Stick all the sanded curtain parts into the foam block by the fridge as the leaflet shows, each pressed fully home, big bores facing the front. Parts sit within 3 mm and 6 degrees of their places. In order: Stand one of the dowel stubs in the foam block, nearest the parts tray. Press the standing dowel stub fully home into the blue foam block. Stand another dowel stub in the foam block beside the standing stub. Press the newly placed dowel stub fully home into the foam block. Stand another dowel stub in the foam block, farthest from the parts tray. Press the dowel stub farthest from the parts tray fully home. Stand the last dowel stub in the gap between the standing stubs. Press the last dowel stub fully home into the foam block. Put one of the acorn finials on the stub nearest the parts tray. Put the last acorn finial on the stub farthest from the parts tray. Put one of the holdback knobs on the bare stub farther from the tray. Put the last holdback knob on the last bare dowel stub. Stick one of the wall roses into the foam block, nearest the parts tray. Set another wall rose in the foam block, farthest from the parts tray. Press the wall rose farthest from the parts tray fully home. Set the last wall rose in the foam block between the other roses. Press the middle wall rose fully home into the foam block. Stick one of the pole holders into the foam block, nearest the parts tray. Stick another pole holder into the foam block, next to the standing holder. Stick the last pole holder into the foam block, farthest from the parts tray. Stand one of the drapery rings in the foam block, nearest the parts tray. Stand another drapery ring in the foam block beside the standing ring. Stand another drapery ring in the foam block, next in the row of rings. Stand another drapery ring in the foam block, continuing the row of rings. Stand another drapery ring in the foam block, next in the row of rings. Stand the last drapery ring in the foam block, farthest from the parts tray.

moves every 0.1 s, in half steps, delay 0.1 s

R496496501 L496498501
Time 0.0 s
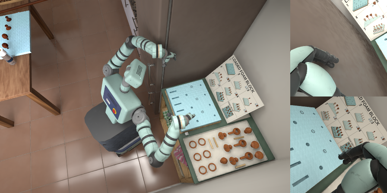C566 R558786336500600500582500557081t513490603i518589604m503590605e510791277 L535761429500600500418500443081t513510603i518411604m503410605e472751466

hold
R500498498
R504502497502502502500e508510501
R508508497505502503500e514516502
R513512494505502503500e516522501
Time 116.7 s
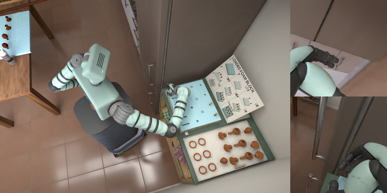C566 R534823406454588495488499599012t514522590i514557592m505536562e532782318 L381883468498594533415516449081t513510603i518411604m503410605e330792404

R518496494500558500500
R518496494500558500500
R518496494502558500500
R516498497502558500500
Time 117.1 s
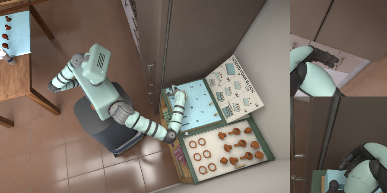C566 R538823406455588513529500596012t514522590i514557592m505536562e530780308 L381883468498594533415516449081t513510603i518411604m503410605e330792404

R516498497500558500500
R516498497500558500500e488506481
R516498499500558500500e485524489
R516498499500558500500
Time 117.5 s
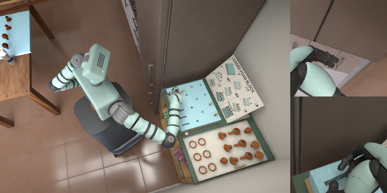C566 R542823405465588532567500574012t514522590i514557592m505536562e527778302 L381883468498594533415516449081t513510603i518411604m503410605e330792404

R516498499500558500500
R516498501500560498500
R518496500500560498500
R518498500500560498500
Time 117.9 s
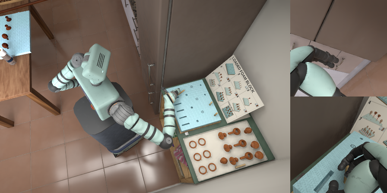C566 R547823405482588544593500537012t514522590i514557592m505536562e524786303 L381883468498594533415516449081t513510603i518411604m503410605e330792404

R516500501498560500500
R516500501498560500500
R516500501498558498500
R516502501498558498500
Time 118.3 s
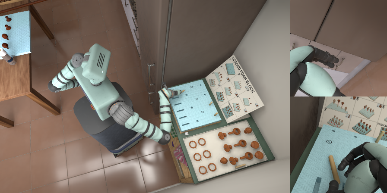C566 R551823405503588548600501493012t514522590i514557592m505536562e522797312 L381883468498594533415516449081t513510603i518411604m503410605e330792404

R516502503498560500500e458574588
R516504503498560500500e429590605
R514510503496558500500e412582614
R514516503496558500500e414558616
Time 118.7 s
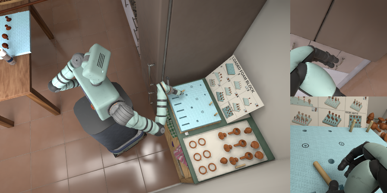C566 R556823405523588542587501450012t514522590i514557592m505536562e513812330 L381883468498594533415516449081t513510603i518411604m503410605e330792404

R512524503496552500500e428532597
R508528501496542498500e452514570
R504518500498524498500
R500506500
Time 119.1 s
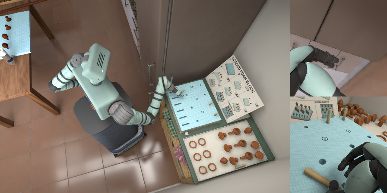C566 R559828405537588529562500421012t514522590i514557592m505536562e498820351 L381883468498594533415516449081t513510603i518411604m503410605e330792404

hold
hold
hold
hold
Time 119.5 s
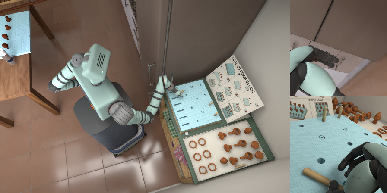C566 R560829405538588528559500419012t514522590i514557592m505536562e497820352 L381883468498594533415516449081t513510603i518411604m503410605e330792404

R498514500498500502500
R498530500
R498532500
R500524498
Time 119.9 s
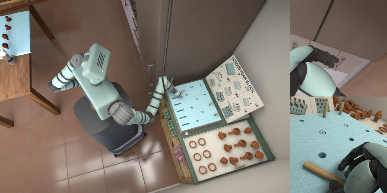C566 R559834406538589527559500419012t514522590i514557592m505536562e497821351 L381883468498594533415516449081t513510603i518411604m503410605e330792404

R500512498
hold
hold
hold
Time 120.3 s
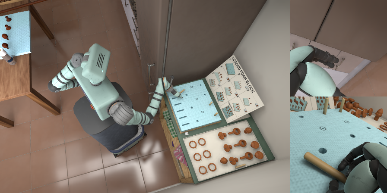C566 R559836405538589527559500419012t514522590i514557592m506536561e497821350 L381883468498594533415516449081t513510603i518411604m503410605e330792404

Rm499500503
hold
hold
hold
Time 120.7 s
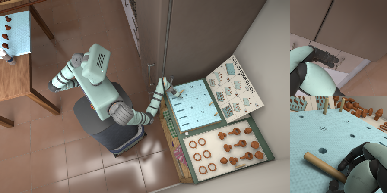C566 R559836405537589527559500419012t514522590i514557592m505536561e497821350 L381883468498594533415516449081t513510603i518411604m503410605e330792404

Rt501504500i501496500
Rt501505500i501495500m500500501
Ri500495500
Ri500495500
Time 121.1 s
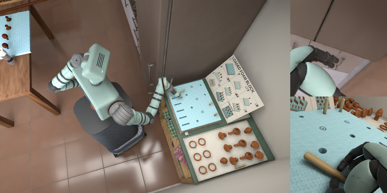C566 R559836405537589527559500419007t515525590i515553592m505536561e497821350 L381883468498594533415516449081t513510603i518411604m503410605e330792404

Ri500495500
Rt500501500i501495500
Ri501495500
Rt500500499i500498498
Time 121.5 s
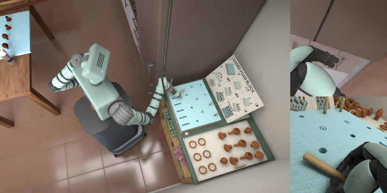C566 R559836406537589527559500419003t515527590i515549592m505536560e497821350 L381883468498594533415516449081t513510603i518411604m503410605e330792404

Rt500502498i500497497m500501500
Rt500503498m501500498
R502498500t501505499i501495498m501500498
R502492500m500500498
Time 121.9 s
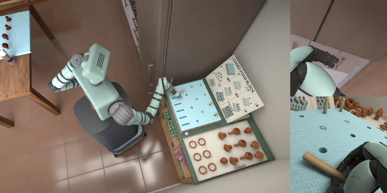C566 R559836406537589527559500419003t515527589i515548591m505536559e497821350 L381883468498594533415516449081t513510603i518411604m503410605e330792404

R500484500t500503499i500497499m500500497
R500478500t500501500i500498500
R500480500m500501499
R500488498
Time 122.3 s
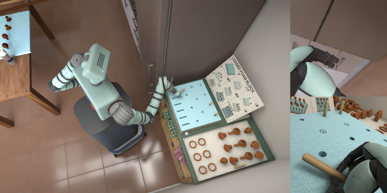C566 R559833406537589527559500419003t515527590i515548592m506536556e496821351 L381883468498594533415516449081t513510603i518411604m503410605e330792404

Rm500500501
hold
hold
R502474498498496502500e508496503
R504450496495486507500e515492507
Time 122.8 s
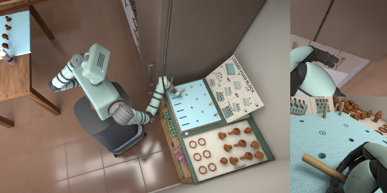C566 R559832406537589527559500419003t515527591i515548592m506536556e496821352 L381883468498594533415516449081t513510603i518411604m503410605e330792404

R509446489487472513500e522488502
R515448485481458518500e532484495
R517458482480452520500e535482489
R515470485477452518500e537480485
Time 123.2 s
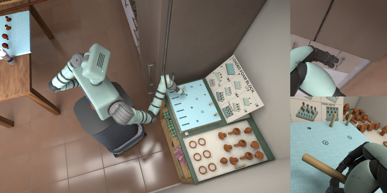C566 R561822404523594525575499433003t515527591i515548592m506536556e501818352 L381883468498594533415516449081t513510603i518411604m503410605e330792404

R515478485475452514500e536478479
R515482485473452512500e538478475
R513488485473452510500
R511492485473452508500
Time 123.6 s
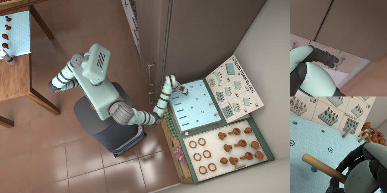C566 R563817400505599511594500466003t515527591i515548592m506536556e510813347 L381883468498594533415516449081t513510603i518411604m503410605e330792404

R511492487472450506500
R511496487472450502500
R511498485472452498500t501503499
R509496485472452496500
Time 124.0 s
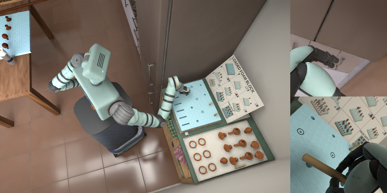C566 R566816396500599490600500504003t515527591i515548592m506536556e518808339 L381883468498594533415516449081t513510603i518411604m503410605e330792404

R509496485471452494500e528464451
R507498485473452492500
R507498483475452488500
R507500483477450486500t500503498i500497498
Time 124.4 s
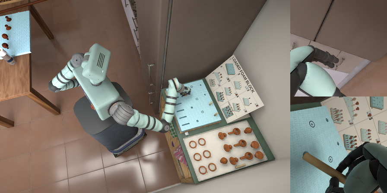C566 R568816392513594470592501540003t515527590i515548592m506536556e524800329 L381883468498594533415516449081t513510603i518411604m503410605e330792404

R507498483477450484500t500504498m500501499
R505498484478452482500t500503498
R504500482480452480500i501497498
R506500481482452477500t500502499
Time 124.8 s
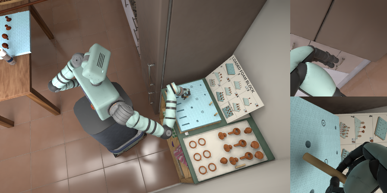C566 R571816389538585462570500571003t515527590i515548592m506537556e526794318 L381883468498594533415516449081t513510603i518411604m503410605e330792404

R506500481486450477500t501503499
R506500479488450475500m500500499
R506502477490450473500t500504499i500496498m500500498
R506502479492454475500t500504499
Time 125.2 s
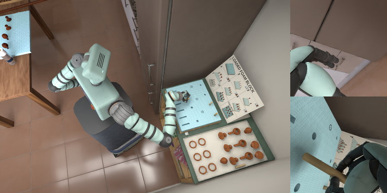C566 R573816385565571472539500592003t515527590i516547591m506537555e524786303 L381883468498594533415516449081t513510603i518411604m503410605e330792404

R503498488497472484500t500505499
hold
R500498502t501503499i501497499
Rt500502499i500498499m500500501
